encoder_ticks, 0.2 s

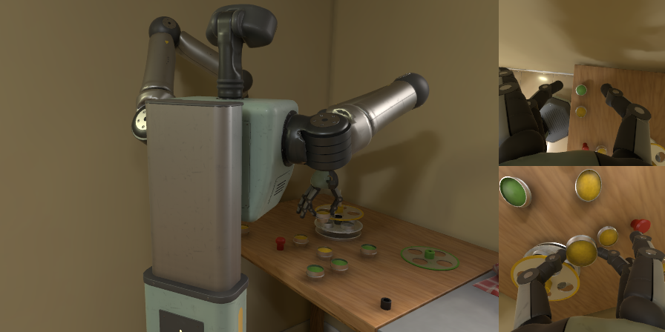R joints 112 29 -118 113 -67 11 48, 476 -135 128, 0 0 -100, -56 83 0, 44, tips 0 -32 145, 23 78 145, 0 30 147, -23 78 145. L joints 148 21 -138 122 -73 18 -40, 498 277 299, 24 44 -87, 87 -49 0, 59, tips 0 40 145, 23 -101 131, 0 -38 147, -23 -102 129. Torso joints 719. Base. Camera -836 -468 582, 88 41 -22, 42 -91 1
3327,2380,702,3338,1287,2178,2589,44,0,-32,145,23,78,145,0,30,147,-23,78,145,3735,2292,478,3439,1217,2252,1591,59,0,40,145,23,-101,131,0,-38,147,-23,-102,129,719,0,0,2048

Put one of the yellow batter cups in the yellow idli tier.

3327,2377,703,3224,1268,2217,2575,30,0,-21,142,23,78,145,0,12,142,-23,78,145,3735,2292,478,3438,1217,2252,1591,60,0,40,146,23,-104,128,0,-38,147,-23,-102,129,719,0,0,2048
